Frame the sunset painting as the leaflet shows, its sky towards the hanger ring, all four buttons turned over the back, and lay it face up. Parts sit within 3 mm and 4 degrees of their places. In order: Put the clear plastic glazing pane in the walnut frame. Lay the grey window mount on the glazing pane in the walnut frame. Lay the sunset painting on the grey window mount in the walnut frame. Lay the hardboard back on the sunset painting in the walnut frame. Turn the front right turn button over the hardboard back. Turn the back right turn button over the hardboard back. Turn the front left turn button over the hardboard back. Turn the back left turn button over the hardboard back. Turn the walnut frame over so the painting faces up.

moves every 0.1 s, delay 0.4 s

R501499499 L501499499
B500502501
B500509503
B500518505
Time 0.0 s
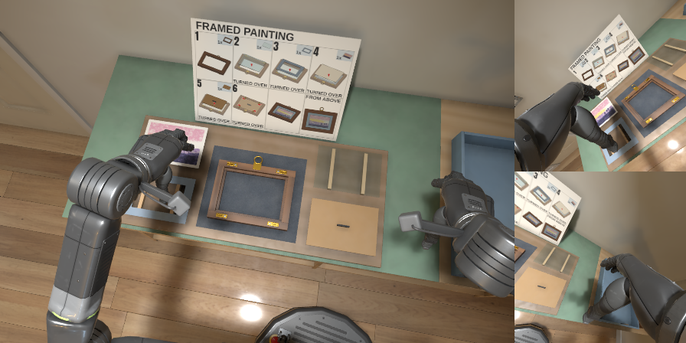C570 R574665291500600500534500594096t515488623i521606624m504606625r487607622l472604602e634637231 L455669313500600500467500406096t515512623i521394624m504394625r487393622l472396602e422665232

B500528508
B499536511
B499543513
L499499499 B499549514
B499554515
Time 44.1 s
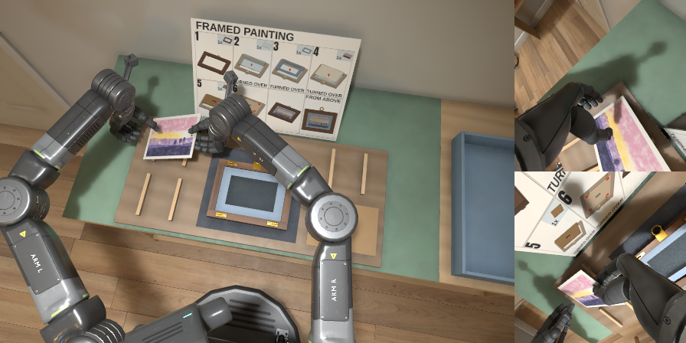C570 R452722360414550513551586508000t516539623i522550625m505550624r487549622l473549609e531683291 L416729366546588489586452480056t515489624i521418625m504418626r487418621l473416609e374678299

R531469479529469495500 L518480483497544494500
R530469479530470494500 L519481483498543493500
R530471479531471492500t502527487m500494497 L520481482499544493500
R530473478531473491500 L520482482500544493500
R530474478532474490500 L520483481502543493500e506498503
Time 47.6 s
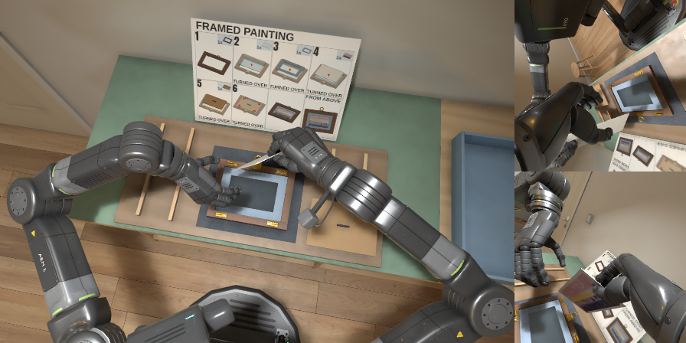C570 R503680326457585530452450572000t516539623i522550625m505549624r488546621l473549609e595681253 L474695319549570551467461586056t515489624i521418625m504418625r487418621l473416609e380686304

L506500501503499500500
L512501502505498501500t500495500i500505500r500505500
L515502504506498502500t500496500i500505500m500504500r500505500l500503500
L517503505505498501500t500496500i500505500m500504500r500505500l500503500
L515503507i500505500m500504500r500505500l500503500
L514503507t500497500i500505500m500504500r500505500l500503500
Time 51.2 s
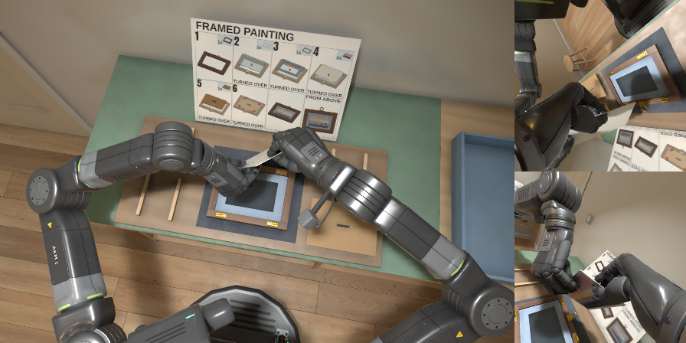C570 R504680326457585530452450572000t516538624i522550625m504549625r487547621l473549609e595682253 L486697325546567558464454581000t516461624i522450626m504450624r487452622l473451610e390685308

Rt500489500i499515501m500511500r500515500l500515500
Rt500486500i499512499m500515500r500520501l500518500 Lt503472486r501504498
Rt499491500i499511499m500512500r500514500
Ri500505499m500508500r500507500l500508500
hold
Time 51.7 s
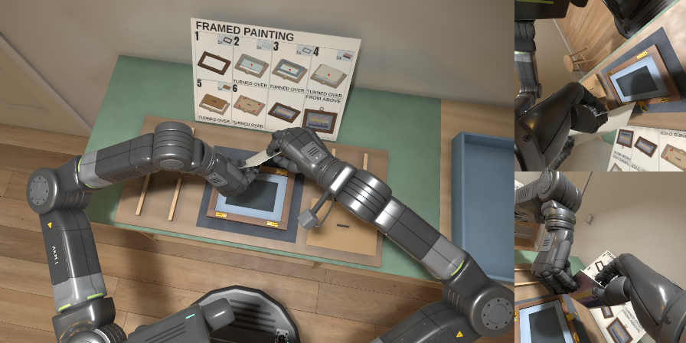C570 R503680326457585530452450572004t516535624i522555626m504554625r487552621l473554609e595682253 L486697325546567558464454581000t516461624i522450626m504450624r488452622l473451610e390685308

Rr500501500
hold
hold
hold
R500498499
R501496498
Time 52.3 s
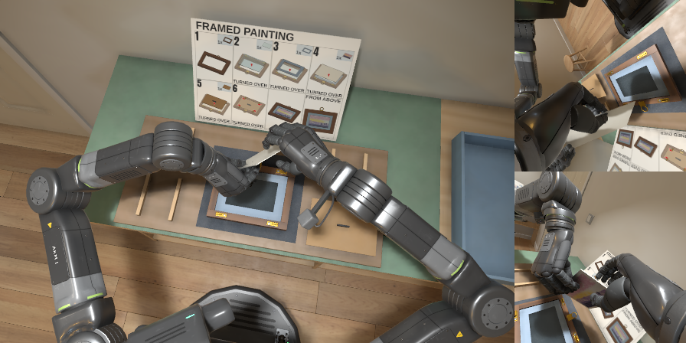C570 R503680326457585530452450572032t515523624i521569625m504570625r487571622l473573609e595682253 L486697325546567558464454581000t516461624i522450626m504451624r488452622l473451610e390685308

R503492496 Lt502472487m501505497
R505486494
R508481493
R511477491498501501500
R513477490496502502500 L500499499500499500500
R515482491490504504500 L500498499498496501500
R516491493483508507500 L501496500494493501500
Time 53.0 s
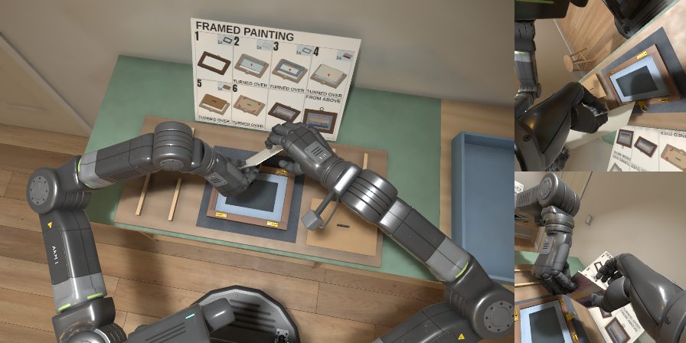C570 R505676325457585530452450572032t515523624i521569625m504570625r487571622l473573609e595681252 L486697325546567558464454581000t516461624i522450626m505451623r488452622l473451610e390685308

R516504495474512511500 L503494501488485502500
R515515496469516513500 L504492503483478503500
R514523498466519514500e502499496 L505491503479471504500e514484501
R513526498466520513500e502499495 L506491505476468504500e516484501
R512528498466522512500 L506492505475466504500e517485501
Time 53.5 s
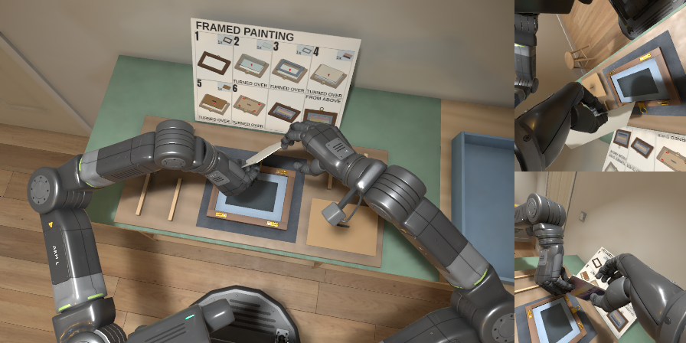C570 R513669321453586519462461584032t515523624i521570625m504570625r487571622l473573609e597678249 L486697325541571558459458581000t516461624i522450626m505451623r488452622l473451610e391684308

R513531497467524510500 L505494506475465505500e517488501
R513532497468525509500 L505496506476465505500e513490500
R512533496469527508500 L505498507476465505500
R512535495469528506500 L504501507476464506500
R512536495470530505500 L503503507477464507500
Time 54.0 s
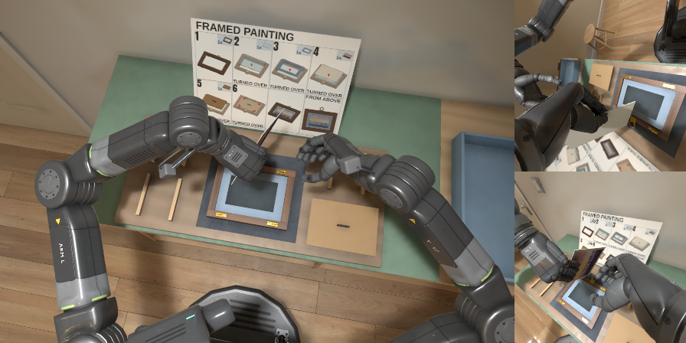C570 R519682319434575489499513599032t515523624i521570625m504570625r487571622l473573609e598677246 L488694327508592537422483560000t516461624i522450626m505451623r488452622l473451610e399677309

R511537495471531504500 L503505507477464507500
R511537495472531502500 L502508507477464507500e506498500
R511539494472533500500 L502510508477463507500e504500500
R510539494474533499500 L501511507478464508500e505501501
R509536494477531498500 L501514506479464508500e502502501
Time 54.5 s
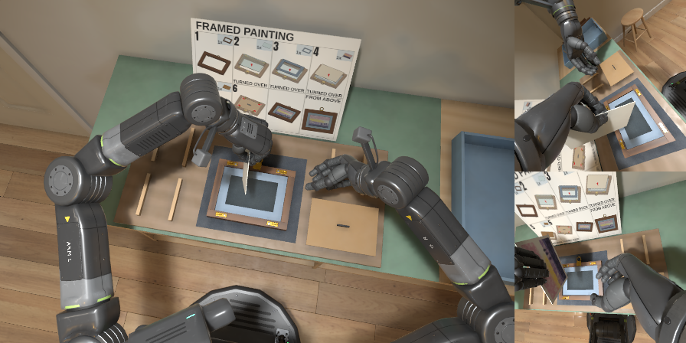C570 R526699317420559489537563568032t515523624i521570625m504570625r487571622l473573609e599679244 L490695330488599494401488508000t516461624i522450626m505451623r488452622l473451610e405673309

R507531495481526497500 L501516506479464508500
R505522496486519497500 L500518507479463509500
R502513498491512498500 L499520506479463509500
R501505499496506499500 L499522505479463510500
R499501499 L499522504480463510500e496505501
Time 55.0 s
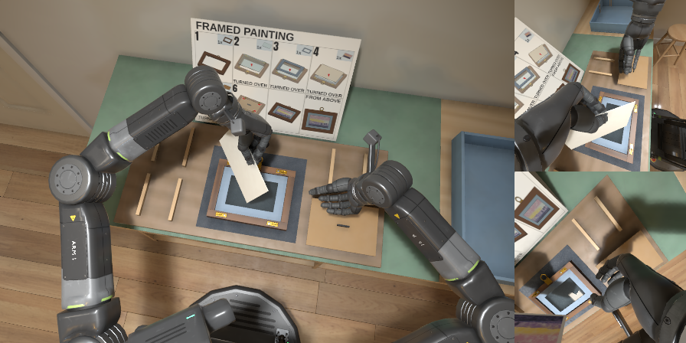C570 R532719316419558509559581507032t515523624i521570625m504570625r487571622l473573609e599681245 L491701332494586449416468456000t516461624i522450626m505451623r488452622l473451610e408673309

L499521503482466509500e494504500
L499519502485471508500e497503501
L499514501489479506500e499503501
L499509501493487504500e501502501
L499503500497494502500
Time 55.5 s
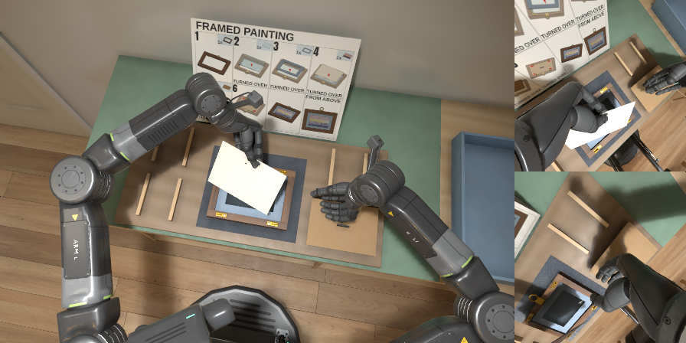C570 R533724315422561514560579489032t515523624i521570625m504570625r487571622l473573609e599682246 L493711334524563427462436433000t516461624i522450626m505451623r488452622l473451610e406677310

hold
L499498499500500500500
Lt503472487i497519491m499506497
L499499499
hold
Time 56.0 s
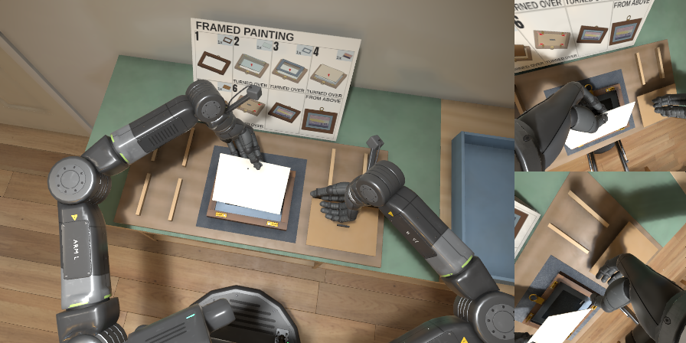C570 R533724315422561514560579489032t515523624i521570625m504570625r487571622l473573609e599682246 L493717335540555427486425436000t516461624i522450626m505451623r488452622l473451610e404678310

hold
hold
L498499499
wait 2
L499499499
hold
L499501499499499500500
L499505499498499500500
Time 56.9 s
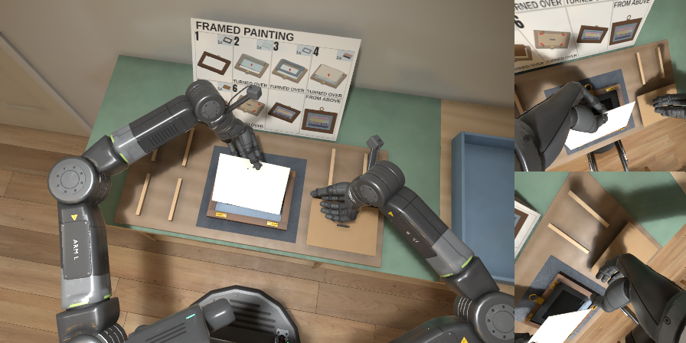C570 R533724315422561514560579489032t515523624i521570625m504570625r487571622l473573609e599682246 L493717335540555427486425436000t516461624i522450626m503451623r488452621l473451610e404678310

L499511499496499501500
L499516499495499502500
L499518499495498502500
L499516499496498502500
R498498499 L499512499
L499507499
L499503499
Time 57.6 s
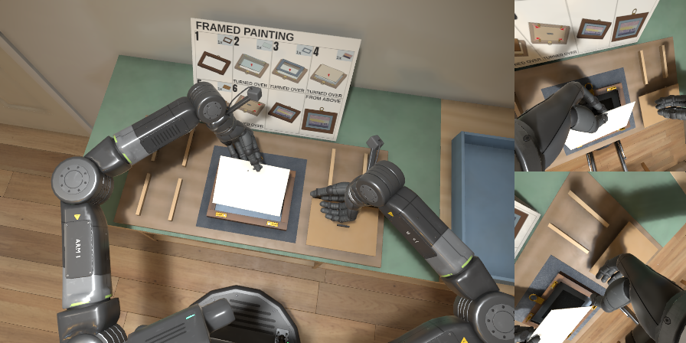C570 R533724315422561514560579489032t515523624i521570625m504570625r487571622l473573609e599682246 L493721335540552424488421440000t516461624i522450626m503451623r488452621l473451610e405680311

R499499499
hold
hold
hold
hold
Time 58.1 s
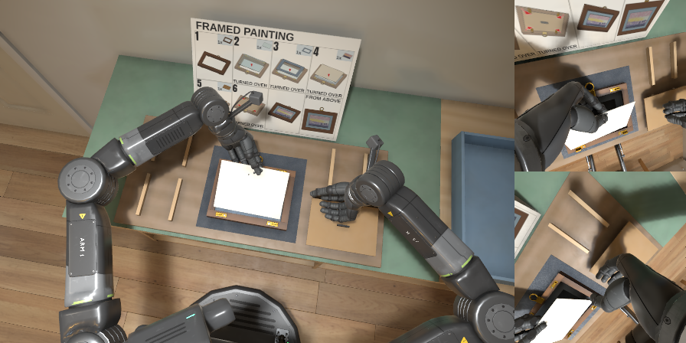C570 R533724315422561514560579489032t515523624i521570625m504570625r487571622l473573609e598681247 L493727335541550423490419442000t516461624i522450626m503451623r488452621l473451610e406684311

hold
Lm501507496r500503498
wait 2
L500498499
L501498499
L502498499
L502499499
L501500498500500499500
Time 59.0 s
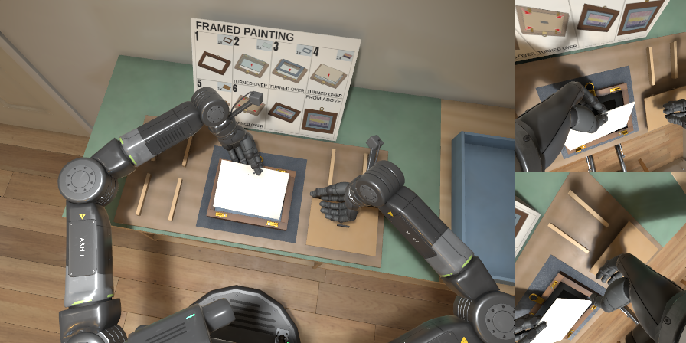C570 R533724315422561514560579489032t515523624i521570625m504570625r487571622l473573609e599682246 L493727335541550423490419442000t516461624i522450626m503451623r488453621l473451610e406684311

hold
L498502499499500498500
L498504500499500497500
L497506501499500497500
L497505500500500497500t502473487m502507496r500502499
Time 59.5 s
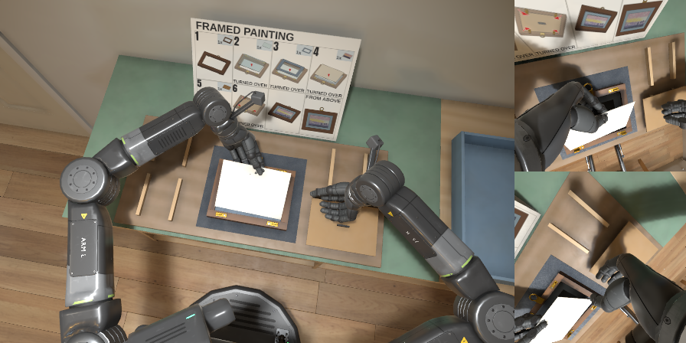C570 R533724315422561514560579489032t515523624i521570625m504570625r487571622l473573609e599681246 L495727335541550423490419442000t516461624i522450626m503451623r488453621l473451610e407684311

L497504500500500497500
L497503499500500497500
hold
hold
hold
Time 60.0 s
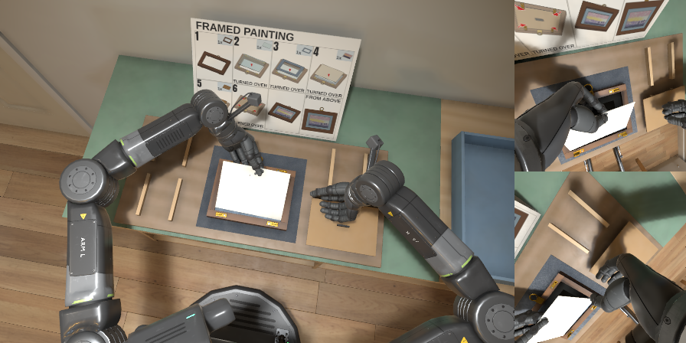C570 R533724315422561514560579489032t515523624i521570625m504570625r487571622l473573609e599682246 L494729335543547423487419443000t516461624i522450626m503451623r487453621l473451610e405686311

L500499499501501501500t501486494i498510496m500503498r500501500
L500499499503502503500t500501500i500501500m500501500r500500501
L500499497507505505500i500499500m500499500r500499500l500499500e508488500
L501499496510507507500t500501500i501498500m500498500r500498500l500498500
L502500496511508508500t500501500i500497501m500497500r500497499l500497500
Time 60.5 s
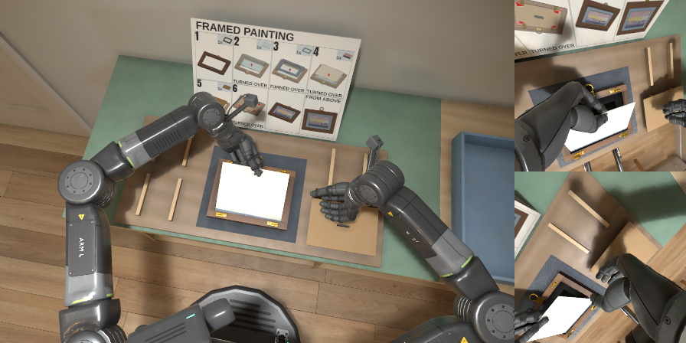C570 R533724315422561514560579489032t515523624i521570625m504570625r487571622l473573609e599681246 L494730335544546423484419443000t516461624i522450626m504451623r487452621l473451610e403688311

L502500495511508509500t500502500i500497500m500497500r500497499l500496500
L501500496512508509500t500508500i500491499m500491501r500488500l499489500
L501500495512509509500t500513500i500487499m500485501r500483501l499483500
L501500495512509509500i500485499m500485501r500486500l500484500
L501500495512509509500m500490501r501491500l500492500
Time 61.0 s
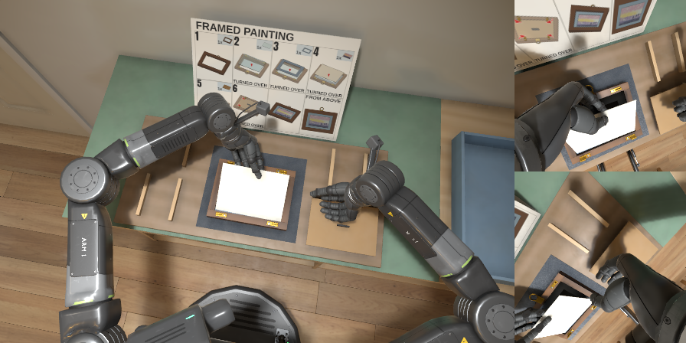C570 R533724315422561514560579489032t515523624i521570625m504570625r487571622l473573609e598681246 L494731334530560426487426434002t516464624i522446627m504448624r487450621l473448610e407683311

L501500495512508509500r501495500l501494500
L502500495511508509500
L501500496511508508500t499500500m500499500
L501501496511507507500r500499500
L500503498512505504500e506489497
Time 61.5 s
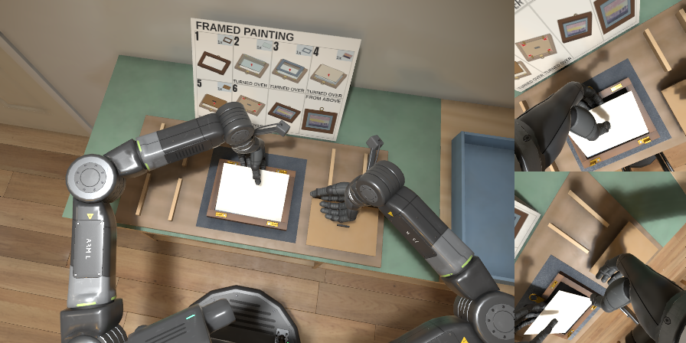C570 R533724315422561514560579489032t515523624i521570625m504570625r487571622l473573609e598681246 L494732332508578438487439422030t516476624i522431626m504431625r487432621l472431610e413676310

L500505499511502501500
L500504502509501499500
L500504503507500499500
L500502505505500499500
L500501506503500499500
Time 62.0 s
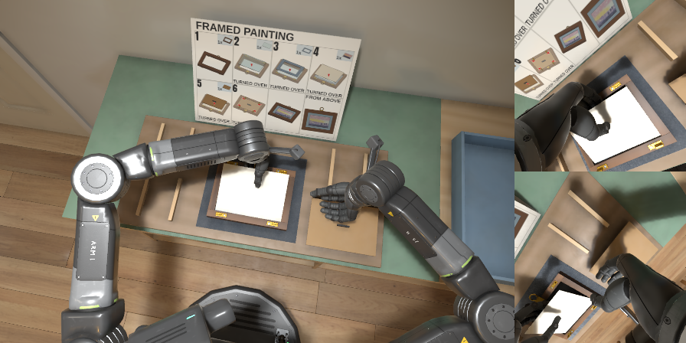C570 R533724315422561514560579489032t515523624i521570625m504570625r487571622l473573609e598681247 L495734332492589454484454413032t515477624i522431626m504430625r488430621l473427610e418670309

L500500507
L500500506
L500499505
L500499503
hold
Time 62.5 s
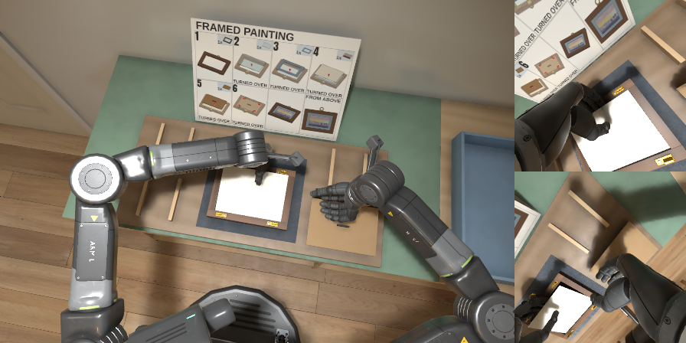C570 R533724315422561514560579489032t515523624i521570625m504570625r487571622l473573609e598681247 L495736335493593463483462409032t515477624i522430626m504430625r488430621l473427610e418669309

hold
hold
R502500498500500499500t500494500i500507500m500506500r500506500l500506500 L500493497499497499500t500505500i499494499m500495500r500495500l500495500
R505500496499500497500t500489500i500512500m500512500r500512500l500510500e501496497 L502488495498494497500t500511500i499489499m500489500r500489500l500490500
R511502493499500494500 L507481490495487494500t500511500i500489500m500489500r500489500
R516503490498500492500l500505500 L512479484491480492500l500493499e501494498
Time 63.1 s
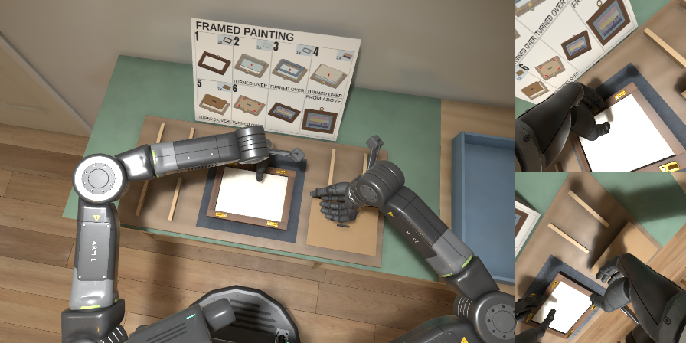C570 R533724315422561514560579489032t515523624i521570625m504570625r487571622l473573609e598682247 L496736337493593463483462409032t515477624i522430626m504430625r488430621l473427610e419670309

R522505487498500490500l500503500 L517481478487471489500e503493498
R526505485498500489500 L520487474484466488500i500499500
R527504485498500488500 L521492471482463488500
R526504485497500487500 L522497470480463489500
R525504486497499487500 L522500470479463491500e503506502
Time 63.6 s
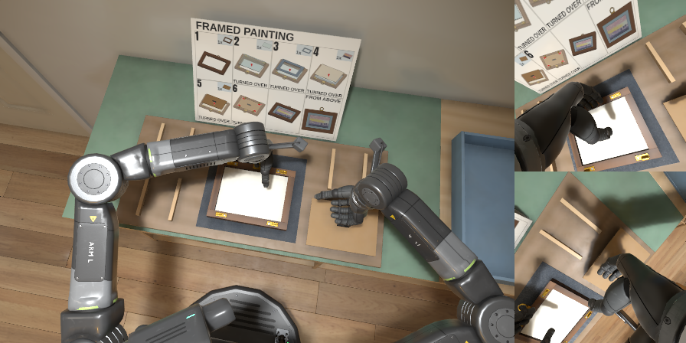C570 R538726312428568513567573487054t515513624i521581625m504582625r487582622l472583609e599680245 L500729332511589455499455411054t515488624i521419626m504418625r488418621l473416609e418668308

R525505486498499488500 L522500470479463492500e503503501
R523507487498500490500 L520499472480466493500e504503501
R519507488498500491500 L518498474482471494500e502504501
R512506491499500493500 L513498481487479496500e502501500
R507504495499500496500 L507499488492487498500
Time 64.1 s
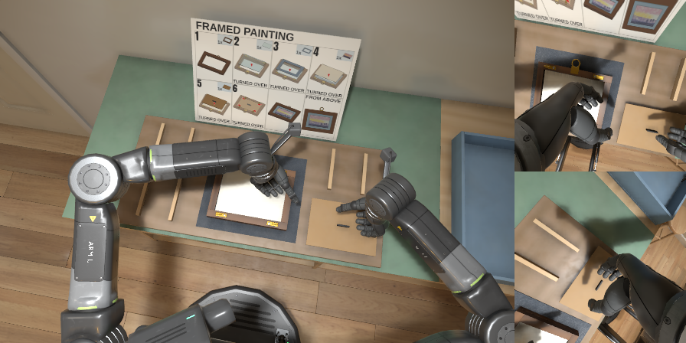C570 R553729305444582510581557486054t515512624i521581625m504582625r487582622l472584609e602680239 L514726317557566452537427443055t515488624i521418626m504418625r488418621l473415609e418669309

R503502497499500498500 L502499495496494499500
L500499498
R499499499
L499499499
hold
